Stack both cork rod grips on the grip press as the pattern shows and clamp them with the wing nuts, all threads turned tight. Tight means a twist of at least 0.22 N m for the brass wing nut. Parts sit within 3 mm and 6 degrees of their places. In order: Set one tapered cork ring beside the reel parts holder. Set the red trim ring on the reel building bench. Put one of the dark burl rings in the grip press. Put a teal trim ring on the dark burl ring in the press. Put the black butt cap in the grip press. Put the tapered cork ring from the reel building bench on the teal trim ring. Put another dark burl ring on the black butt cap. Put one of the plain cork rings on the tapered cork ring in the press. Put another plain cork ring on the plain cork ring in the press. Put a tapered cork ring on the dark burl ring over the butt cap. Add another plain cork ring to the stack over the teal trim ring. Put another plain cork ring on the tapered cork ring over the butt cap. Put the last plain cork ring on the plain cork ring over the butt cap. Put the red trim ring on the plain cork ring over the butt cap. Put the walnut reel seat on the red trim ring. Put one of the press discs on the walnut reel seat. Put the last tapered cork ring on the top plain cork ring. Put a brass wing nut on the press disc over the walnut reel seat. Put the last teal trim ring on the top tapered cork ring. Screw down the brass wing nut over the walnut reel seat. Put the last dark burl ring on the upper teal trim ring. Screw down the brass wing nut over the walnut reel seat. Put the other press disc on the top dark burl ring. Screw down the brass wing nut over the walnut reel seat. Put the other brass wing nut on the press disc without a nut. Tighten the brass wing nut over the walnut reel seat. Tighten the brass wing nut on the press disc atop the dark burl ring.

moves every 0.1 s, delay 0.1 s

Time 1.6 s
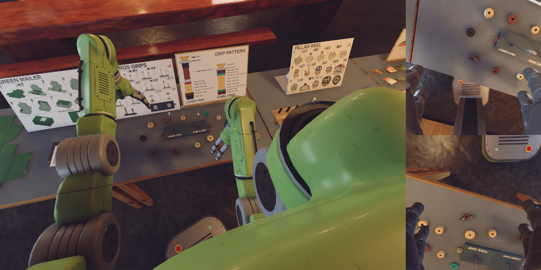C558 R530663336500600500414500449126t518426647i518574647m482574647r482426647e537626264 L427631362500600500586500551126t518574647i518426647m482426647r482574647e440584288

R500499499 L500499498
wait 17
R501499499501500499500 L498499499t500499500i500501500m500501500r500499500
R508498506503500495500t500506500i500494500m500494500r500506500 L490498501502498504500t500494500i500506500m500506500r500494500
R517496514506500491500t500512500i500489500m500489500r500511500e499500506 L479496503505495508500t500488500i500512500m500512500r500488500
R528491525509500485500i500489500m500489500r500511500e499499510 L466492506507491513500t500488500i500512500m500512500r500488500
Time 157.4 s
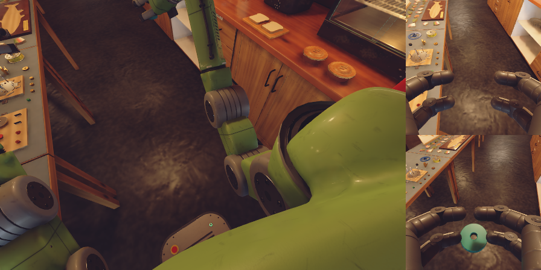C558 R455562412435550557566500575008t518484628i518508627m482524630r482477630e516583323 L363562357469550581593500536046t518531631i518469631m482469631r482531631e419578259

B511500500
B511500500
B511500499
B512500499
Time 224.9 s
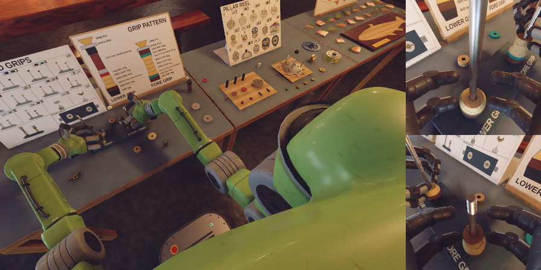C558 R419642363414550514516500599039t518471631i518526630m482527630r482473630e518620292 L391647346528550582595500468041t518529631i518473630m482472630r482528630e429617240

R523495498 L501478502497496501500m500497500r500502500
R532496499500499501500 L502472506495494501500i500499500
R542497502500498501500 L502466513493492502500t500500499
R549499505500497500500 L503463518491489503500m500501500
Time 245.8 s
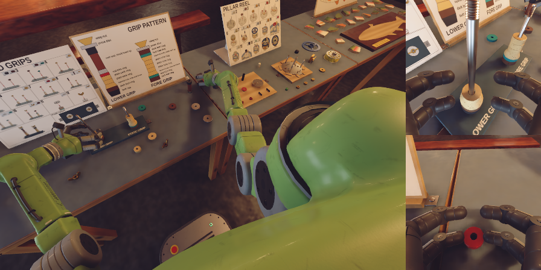C558 R501658448455549575586500551015t518484630i518516631m482520631r482480631e534612325 L391642342530550581594500466045t518531632i518470631m482469631r482531631e429614238

Rt500502498i500493496m500489496r500510496 L531497473500510500500
Rm500490496r500510496 L542501482500512500500
Ri500498499 L547504492500513499500
L549508499500514499500
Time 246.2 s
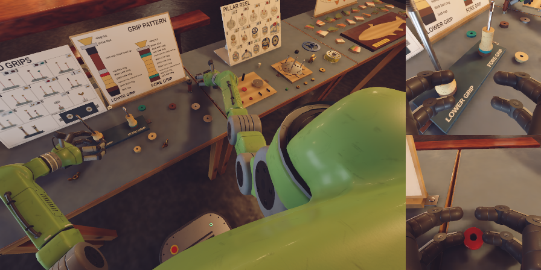C558 R501658448455549575586500551011t518481628i518509627m482519630r482481630e534612325 L401641332539550577589501455046t518531631i518469631m482469630r482531631e435615232

R501502498 L549510503500515500500
R501499497 L548514506500514500500
R502495495 L545515508500512499500
R502487491500499500500 L538517507500509499500
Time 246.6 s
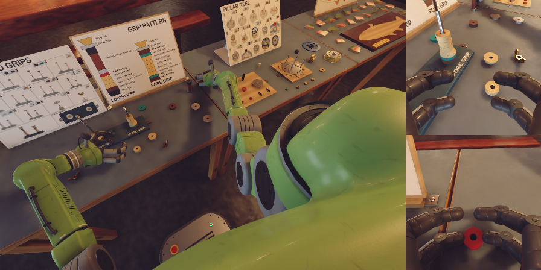C558 R501658447455550575586500551010t518482628i518509627m482519630r482481630e534612325 L421645333553550568579501439046t518531631i518469631m482469630r482531631e439616232

R502481488 L528517505500507500500
R501481488500499500500 L517514503
R500487490500499500500 L508511501500502500500
R499492495
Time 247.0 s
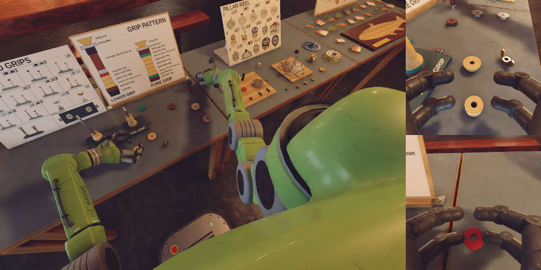C558 R502652443455550574585500552010t518482628i518508627m482519630r482481630e534613320 L433652335559550563572500431046t518531631i518469631m482469630r482531631e441618233

L501502499
L500500499
hold
hold
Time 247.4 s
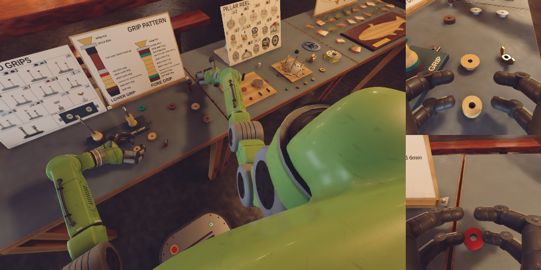C558 R502651442454550574585500553010t518482628i518508627m482519630r482481630e535613319 L434654335560551562572500431046t518531631i518469631m482469630r482531631e441619233

hold
L499499498
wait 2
R500498498 L499500499
hold
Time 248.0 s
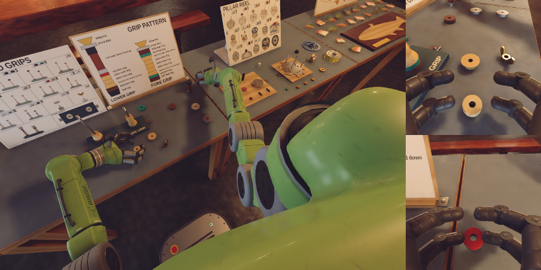C558 R502651442454550574585500553010t518482628i518508627m482519630r482481630e535613319 L434654335560550562572500431046t518531631i518469631m482469630r482531631e441619233

hold
R500499499
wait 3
L500500499t500498500i500501500r500499500
L500505499t500492500i500506500m500506500r500494500
L500509499t500487500i500512500m500512500r500488500
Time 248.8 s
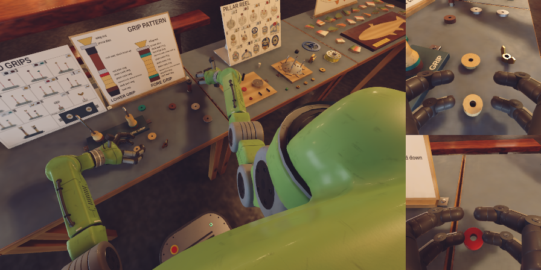C558 R502651442454550574585500553010t518482628i518508627m482519630r482481630e535613319 L434654335560550562572500431045t518531631i518469631m482469630r482531631e441619233

L500508499t500488500i500512500m500512500r500488500
Lt500492500i500512500m500512500r500488500
L500501498t500495500i500505500m500505500r500494500
Lt500502500i500501500m500501500r500498499
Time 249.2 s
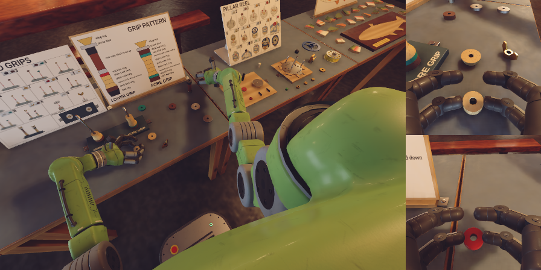C558 R502651442454550574585500553010t518482628i518508627m482519630r482481630e535613319 L434657335560550562572500431020t518517631i518481631m482480631r482520631e440619233

Lt500507499i500501498m500504497r500496497
Lt500505498i500505497m500508496r500492495
Lt500501498i500507496m500510495r500491495
Lm500509496r500491496
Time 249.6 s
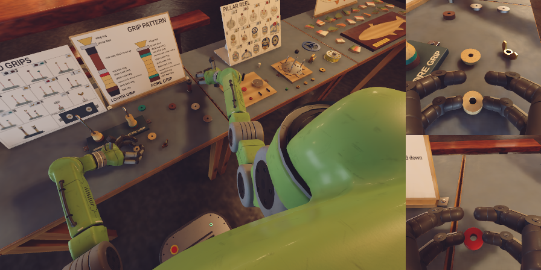C558 R502651442454550574585500553010t518482628i518508627m482519630r482481630e534613319 L434657335560551562572500431021t518521630i518485629m482480631r482519631e440619233

Li500503499
L500499499
L500497499
L499493499
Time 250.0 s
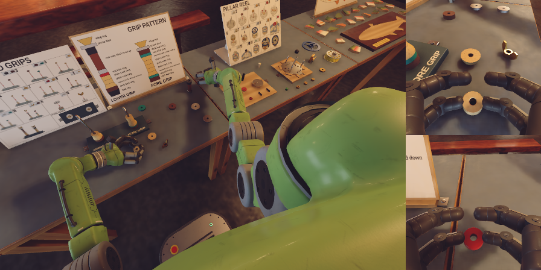C558 R502651442454550574585500553010t518482628i518508627m482519630r482481630e535613319 L434657335560551562572500431014t518520629i518490627m482481630r482519630e440619233

L497484499501499500500
L493474498501497500500
L486464497500495500500
L479459496500493500500
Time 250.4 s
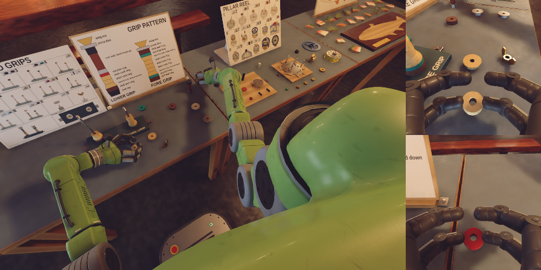C558 R502651442454550574585500553010t518482628i518508627m482519630r482481630e535613319 L432651335559550564573500432014t518520629i518490627m482481630r482519630e441618232

L472456496500491500500
L467457497500490499500e493492502
Re500501501 L463458497500489500500e490496504
L461460498500488500500
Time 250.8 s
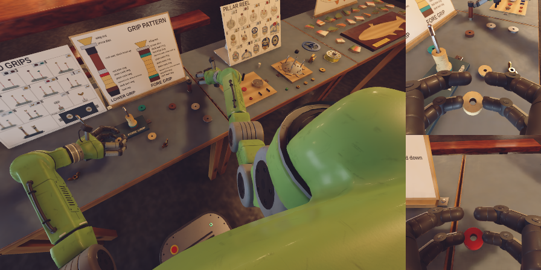C558 R502650442454550574585500553010t518482628i518508627m482519630r482481630e534613319 L421634334551550570581500441014t518520629i518490627m482481630r482519630e439613232

L459461500500488500500
L458462502501488500500
L458465507501489500500
L459468512500490500500
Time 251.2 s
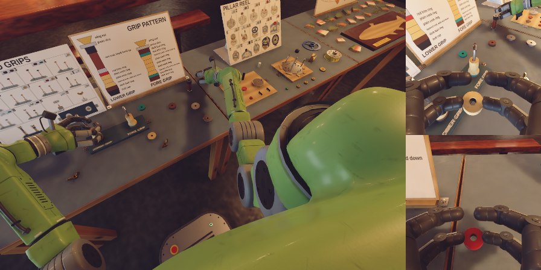C558 R502650442454550574585500553010t518482628i518508627m482519630r482481630e535613319 L405618335539550577590500455014t518520629i518490627m482481630r482519630e433609234

L468477519500492500500
L481486524500494501500
L493495522500496501500
L500499515
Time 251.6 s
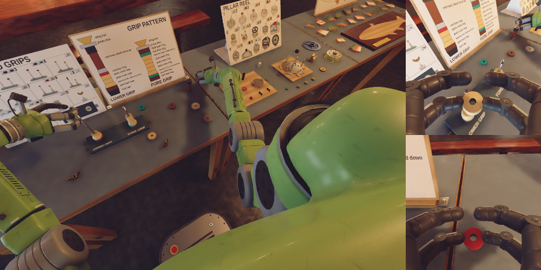C558 R502650442454550574585500553010t518482628i518508627m482519630r482481630e535613319 L391608342530550581594500465014t518520629i518490627m482481630r482519630e426603241

L503502507
hold
hold
hold
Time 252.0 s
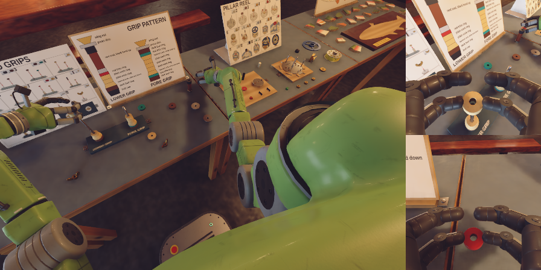C558 R502650442454550574585500553010t518482628i518508627m482519630r482481630e535613318 L391608346528550582594500467014t518520629i518490627m482481630r482519630e425602244

hold
hold
L500499499
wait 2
L500501499
L501502500
L501503500
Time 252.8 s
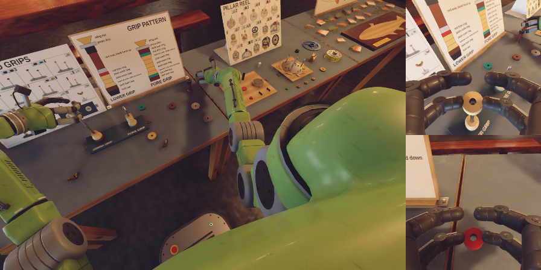C558 R502650442454550574585500553010t518482628i518508627m482519630r482481630e535613319 L391608347528550582594500467014t518520629i518490627m482481630r482519630e425603244

L501504499
L500505499
L500505499
L500507499
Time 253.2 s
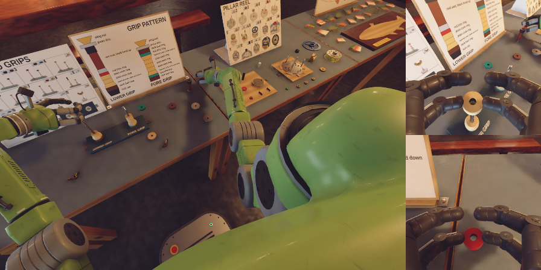C558 R502650442454550574585500553010t518482628i518508627m482519630r482481630e535613319 L391610347528550582594500467014t518520629i518490627m482481630r482519630e425603243

L500510498
L500518499
L500526499
L500535499
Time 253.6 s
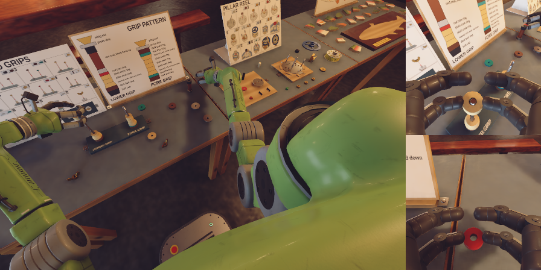C558 R502650442454550574585500553010t518482628i518508627m482519630r482481630e535613319 L391615347528550582594500467014t518520629i518490627m482481630r482519630e426605243

L500540498
L500540499
L500536499
L500528499
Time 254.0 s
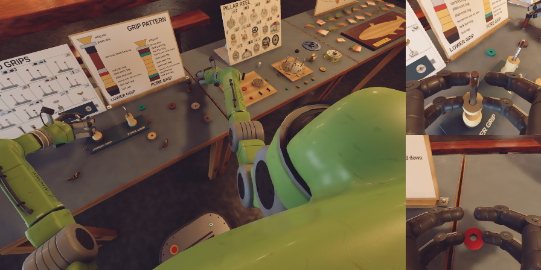C558 R502650442454550574585500553010t518482628i518508627m482519630r482481630e535613319 L391630347529550582594500467014t518520629i518490627m482481630r482519630e427611241

L500519498
L500510499
hold
hold
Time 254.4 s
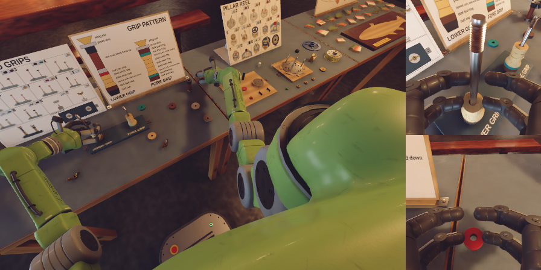C558 R502650442454550574585500553010t518482628i518508627m482519630r482481630e535613319 L391639347528550582594500467014t518520629i518490627m482481630r482519630e428614241

hold
hold
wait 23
R498489497500499500500 L500500499i500499501m500508497r500492497
R495479494500498500500 L500501499t500505503i500492504m500501501r500499501
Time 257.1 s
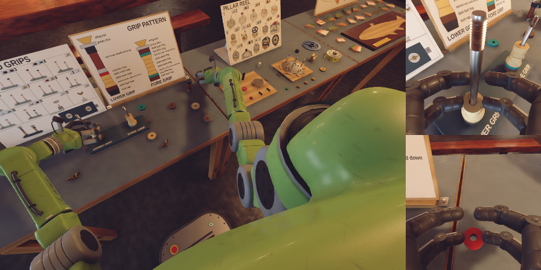C558 R502650442454550574585500553010t518482628i518508627m482519630r482481630e535613319 L391639347528550582594500467014t518520629i518490627m482481630r482519630e428614241

R487470486500497500500 L500500498t500512507i500480508m500489505r500511505
R479468479500496500500 L500499497t500516508i500475509m500483507r500517507
R471467472500494500500 L499497494t500512505i500480506m500482506r500518506
R466469468500493500500 L496495489m500489503r500511503
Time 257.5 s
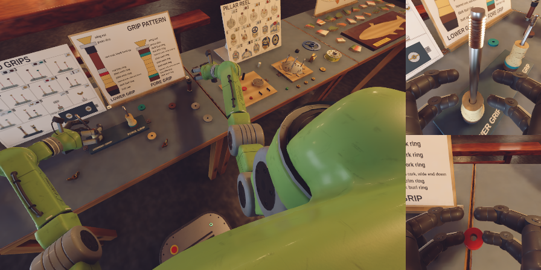C558 R496638436451550572582500557010t518482628i518508627m482519630r482481630e534611315 L391639346528550582594500467046t518533636i518471636m482470636r482530636e428614241

R463472464500492501500 L494494481m500496501
R462474463500492501500 L491493474r500501500
R461477463500491500500 L487493466
R460479462500490500500 L483492461
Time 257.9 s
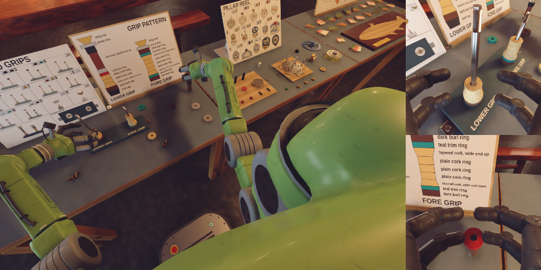C558 R481627422444549566576500565010t518482628i518508627m482519630r482481630e531611306 L388637338528550582595500468056t518536637i518464637m482463638r482537638e429614237

R460481462500490500500 L481494458
R460482462500489500500 L480496459
R460483461499489500500 L483497464
R460485461499489501500 L486497471
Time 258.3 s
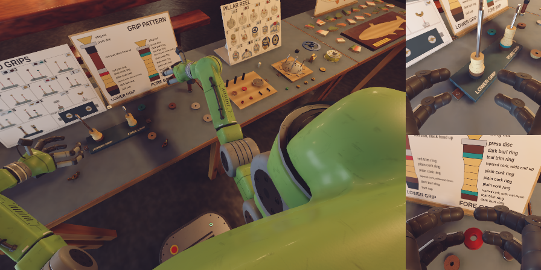C558 R464620407436550558567499574010t518482628i518508627m482519630r482481630e528610300 L380635322528550582595500468057t518536637i518464637m482463638r482537638e429614231

R460486461500489501500 L490498479
R460486461500488500500 L494498486
R460487461500488500500 L498499493
R460488461500489501500
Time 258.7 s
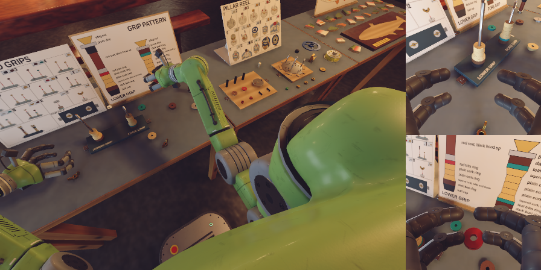C558 R448614391428550548555499584010t518482628i518508627m482519630r482481630e525609295 L377634314528550582595500467057t518536637i518464637m482463638r482537638e428613229

R460489461500489500500
R460490460499490500500
R460490461499490500500
R460492460500490500500
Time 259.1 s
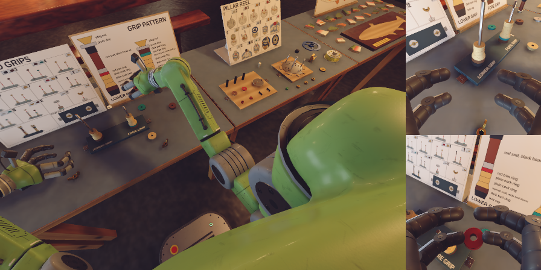C558 R431610374422550537543500590010t518482628i518508627m482519630r482481630e521608292 L377634314528550582594500467057t518536637i518464637m482463638r482537638e428613229

R461492460500491501500
R461494460500492501500
R460495460500492500500
R461496461500493500500
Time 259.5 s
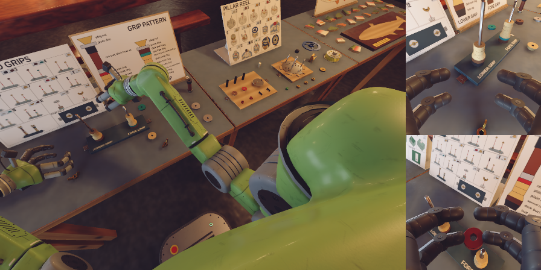C558 R414607358418550528532500595010t518482628i518508627m482519630r482481630e516606290 L377634314528550582594500467057t518536637i518464637m482463638r482537638e428613229

R466498466500495501500
R473500472500496501500
R482501480
R489499487
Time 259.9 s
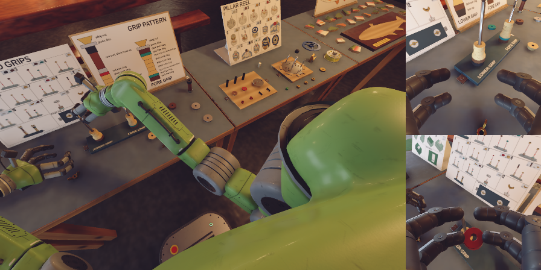C558 R401607345416550522525499597010t518482628i518508627m482519630r482481630e511605288 L377634314528550582594500467057t518536637i518464637m482463638r482537638e428613229

R495499494500499500500
hold
hold
hold
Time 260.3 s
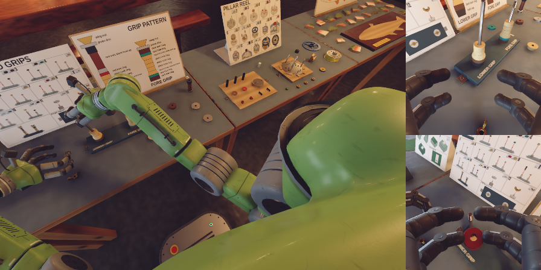C558 R398607343416550521524500597010t518482628i518508627m482519630r482481630e509605288 L377634314528550582594500467057t518536637i518464637m482463638r482537638e428613229

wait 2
R503500500 L502498500
hold
L502499500
R502499500
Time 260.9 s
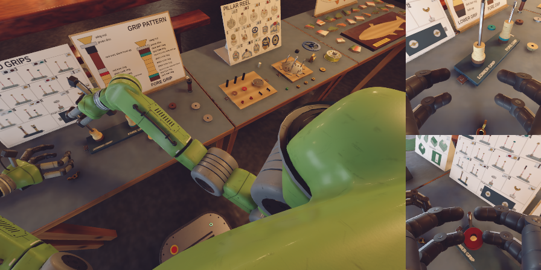C558 R398607343416550521524500597010t518482628i518508627m482519630r482481630e509605287 L377634314528550582594500467057t518536637i518464637m482463638r482537638e428613229

hold
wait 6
R493499500
R485500501
R478500501 L501499500
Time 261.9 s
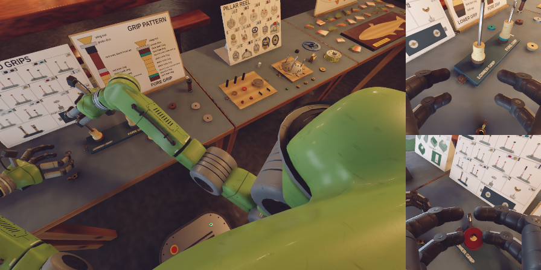C558 R395608343416550521524500597010t518482628i518508627m482519630r482481630e507604289 L377634314528550582594500467057t518536637i518464637m482463638r482537638e428613229

R476500501
R481501501
R488501500
R495500500
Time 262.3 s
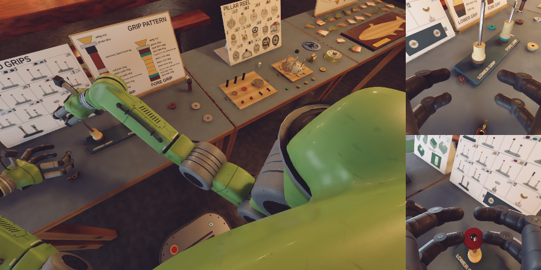C558 R388608344416550521524500597010t518482628i518508627m482519630r482481630e502602290 L377634315528550582594500467057t518536637i518464637m482463638r482537638e428613229

hold
hold
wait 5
R501500501
R500501501
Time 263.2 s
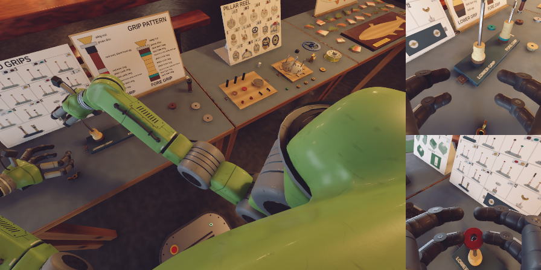C558 R386608344416550521524500597010t518482628i518508627m482519630r482481630e501602291 L377634315528550582594500467057t518536637i518464637m482463638r482537638e428613229

R500503501
R500504500
R501505500
R501505500
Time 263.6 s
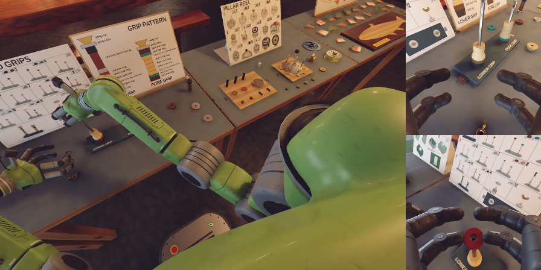C558 R386610344416550521524500597010t518482628i518508627m482519630r482481630e501602291 L377634314528550582594500467057t518536637i518464637m482463638r482537638e428613229

R502507500
R502510499
R502518499
R501526499
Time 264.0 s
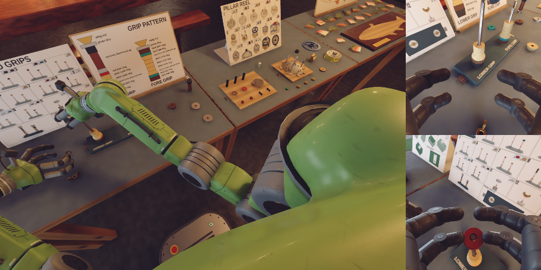C558 R386613344416550521524500597010t518482628i518508627m482519630r482481630e501604291 L377634314528550582594500467057t518536637i518464637m482463638r482537638e428613229

R501532500
R501535500
R501534500
R502530500
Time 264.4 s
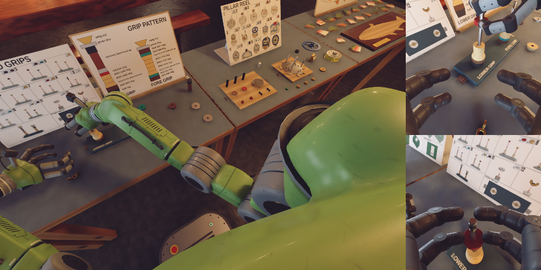C558 R386625344416550521524500597010t518482628i518508627m482519630r482481630e502609290 L377634315528550582594500467057t518536637i518464637m482463638r482537638e428613229

R502522500
R501514500
R501506499
hold
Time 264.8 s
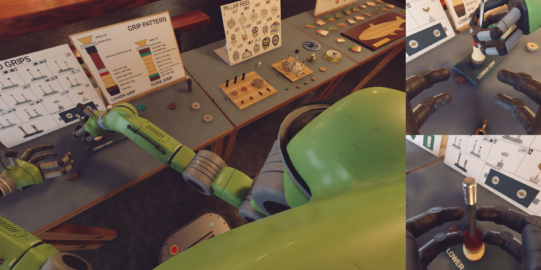C558 R386636344416550521524500597010t518482628i518508627m482519630r482481630e503612289 L377634314528550582594500467057t518536637i518464637m482463638r482537638e428613229

hold
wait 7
R501500500t500499501i500502501m500493497r500508497
R501501500t500494502i500510503m500501499r500500499
R502500500t500488504i500520504m500510500r500491500
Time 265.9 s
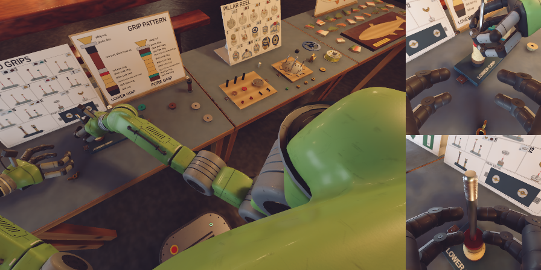C558 R386636344416550521524500597012t518482628i518509627m482519631r482481630e503612289 L377634315528550582594500467057t518536637i518464637m482463638r482537638e428613229

R503497499t500487502i500521503m500513500r500487500
R506493499m500513501r500487501
R511489499500499500500m500507500r500493500
R518483501500497500500t500499500
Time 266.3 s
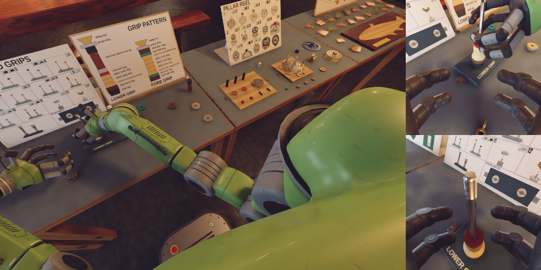C558 R388635344416550521524499597046t518468631i518530630m482532631r482468631e505612289 L377634314528550582594500467057t518536637i518464637m482463638r482537638e428613229

R525477505500495500500
R531473514500493500500i500501500
R536472523500491500500
R537473531499490500500
